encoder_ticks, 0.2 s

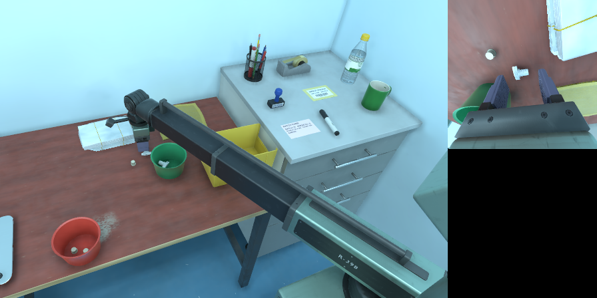R joints -27 227 238 0 -90 124, 822 390 806, 0 0 -100, 99 -12 0, 56. Torso joints 519. Base. Camera -54 516 1638, 63 -34 -70, -40 -91 8
1743,227,238,2048,1025,3454,56,519,0,0,2048

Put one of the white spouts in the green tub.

1743,227,238,2048,1025,3454,56,491,0,0,2048
